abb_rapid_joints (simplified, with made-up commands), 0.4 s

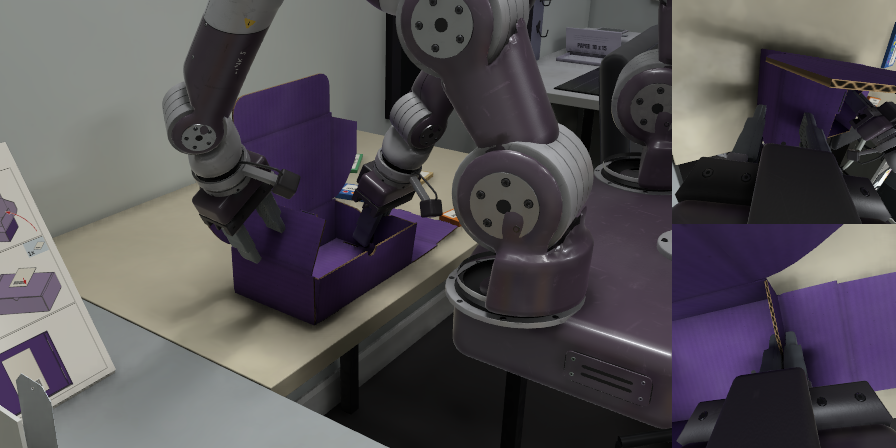R joints -16 -6 83 74 -54 9 71, 449 -105 28, 42 -1 -91, -5 -100 -1, 7. L joints 9 24 22 103 49 42 -51, 445 134 112, 8 -50 -86, -5 -86 50, 43. Torso joints 646. Base. Camera -216 809 543, 57 -72 -40, -79 -62 -1
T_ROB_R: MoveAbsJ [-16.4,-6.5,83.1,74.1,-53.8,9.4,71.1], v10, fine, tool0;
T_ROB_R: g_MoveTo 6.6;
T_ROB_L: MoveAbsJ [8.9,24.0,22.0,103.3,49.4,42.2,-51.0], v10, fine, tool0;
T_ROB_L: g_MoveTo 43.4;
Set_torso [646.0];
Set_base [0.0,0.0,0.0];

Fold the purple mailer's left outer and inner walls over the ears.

T_ROB_R: MoveAbsJ [-16.6,-6.2,84.5,72.5,-54.3,10.1,71.8], v20, fine, tool0;
T_ROB_R: g_MoveTo 0.0;
T_ROB_L: MoveAbsJ [4.8,24.9,25.7,104.2,55.9,35.2,-54.1], v100, fine, tool0;
T_ROB_L: g_MoveTo 51.7;
Set_base [-0.2,0.0,0.0];
